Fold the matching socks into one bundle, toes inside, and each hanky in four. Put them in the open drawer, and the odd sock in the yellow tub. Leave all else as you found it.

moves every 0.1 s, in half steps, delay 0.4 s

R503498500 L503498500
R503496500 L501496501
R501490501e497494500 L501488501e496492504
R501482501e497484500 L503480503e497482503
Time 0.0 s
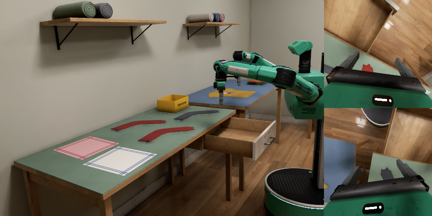C514 R640597795500600499479499402110e691556873 L584602676499600500479500402110e653560614

R504474501e497476500 L504472501e497474503
R504466501e497468500 L503466500e497468503
R501458501e499462499 L503458500e497460503
R501452501e497458497 L503452500e496458504
R503446500e497456497 L501444501e496456507
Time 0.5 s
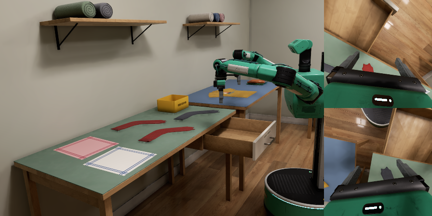C514 R640594795500600499479499402110e691554873 L584599676499600500479500402110e653558614

R503450500e497458497 L501450501e496456504
R501456501e499460499 L504454501e496458504
R501462501e497464500 L503460500e497462503
R503460500e497464500 L501460501e496462504
R504460501e497462500 L501462501e496462504
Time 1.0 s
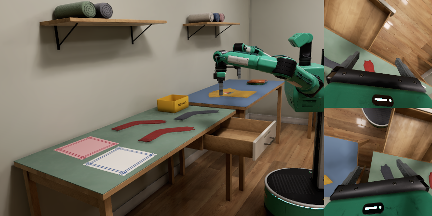C514 R640582795500600499479499402110e691543872 L584586676499600500479500402110e653547614

R503458503e499462499 L503458500e496460504
R501460501e497464500 L503458500e497462503
R503462500e497464500 L504460501e496462504
R503462500e497464500 L503462503e496462504
R501462501e497464500 L501462501e496462504
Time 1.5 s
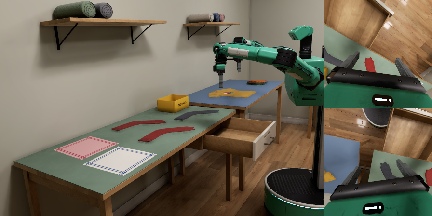C514 R640571795500600499479499402110e691532872 L583575676499600500479500402110e653536614

R501458501e499462499 L503458500e496462504
R504462501e497464500 L503460500e497464503
R504462501e497464500 L504458501e496462504
R501460501e497464500 L503460503e496462504
R501458501e497462497 L501458501e496460504
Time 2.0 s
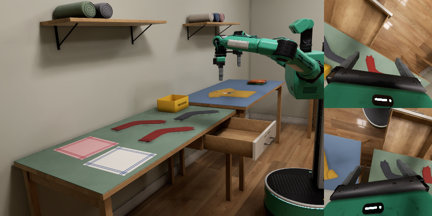C514 R640560795500600499479499402110e691521872 L584565676499600500479500402110e653525614

R503460500e496462499 L503460500e496462504
R503460500e497462500 L503458500e496460504
R503460500e497462500 L503460500e496460504
R504458501e497462500 L503456503e496460504
R504458501e497462500 L503458503e496460504
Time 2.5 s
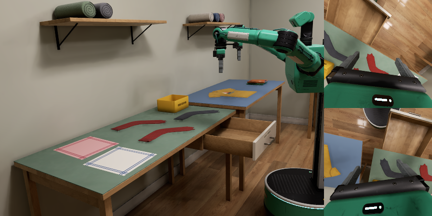C514 R640549795500600499479499402110e691510872 L583554676499600500479500402110e653515614

R501460501e497462500 L503460500e496460504
R501460501e499462499 L503458500e496460504
R503460500e499464499 L504458501e496462504
R504460501e497466500 L504460501e496464504
R504462501e497466500 L501464501e495464503
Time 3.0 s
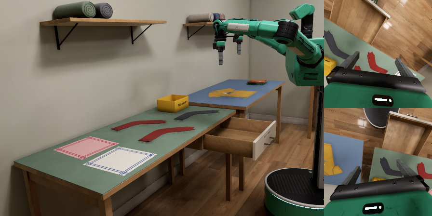C514 R640538795500600499479499402110e691499872 L584543676499600500479500402110e653503614

R501470501e497466500 L501470501e495464503
R501478501e497472500 L504476501e496470502
R503486500e497486500 L504484501e496482502
hold
hold
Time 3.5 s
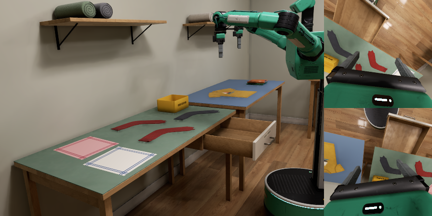C514 R640528795500600499479499402110e691489873 L583533676499600500479500402110e653493614

hold
hold
R505498497497500500460 L503498503500502500460
R510500471485506492460 L499512507500506500460
R514504445471510485460 L495530514500512500460
R515502433465514479461 L489554525500522500460
